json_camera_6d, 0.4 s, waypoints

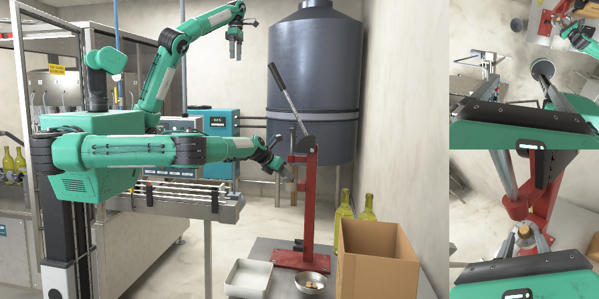R 251 104 1378, 69 54 48, 48 14 -86, 42. L 50 -425 1566, 0 99 17, -28 16 -95, 110. Camera 714, 0 -99 -17
{"right": {"position": [0.251, 0.104, 1.378], "rotation": [0.537, -0.828, 0.164, 0.484, 0.142, -0.864], "gripper": 0.042}, "left": {"position": [0.050, -0.425, 1.566], "rotation": [0.959, 0.047, -0.278, -0.282, 0.163, -0.945], "gripper": 0.110}}

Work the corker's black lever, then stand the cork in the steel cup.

{"right": {"position": [0.189, 0.083, 1.338], "rotation": [0.537, -0.828, 0.164, 0.483, 0.142, -0.864], "gripper": 0.070}, "left": {"position": [0.050, -0.426, 1.564], "rotation": [0.959, 0.046, -0.278, -0.282, 0.165, -0.945], "gripper": 0.110}}
